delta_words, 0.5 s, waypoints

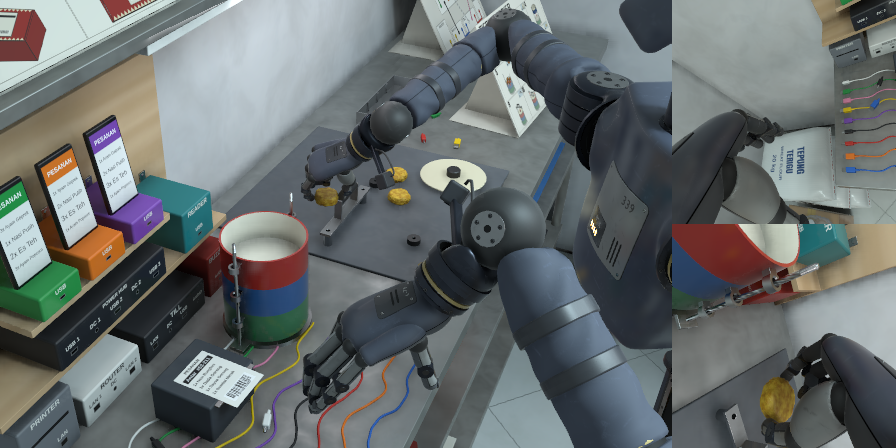R -4 820 1305, -3 91 42, -100 0 -9, 27, tips 15 17 124, 15 75 125, 6 44 69, -10 41 62, -21 40 56. L 49 598 598, 0 100 0, 100 0 9, 96, tips 15 12 123, 21 -106 124, 4 -106 125, -13 -107 122, -28 -104 102. Base. Camera 973, 1 56 83, 100 -2 0

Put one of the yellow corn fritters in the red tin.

R left 106 up 93 near 67 ccw 8 tipleft 1 close 15t500502500i500498500m500500500r500500500l500500500 L right 0 B500500500
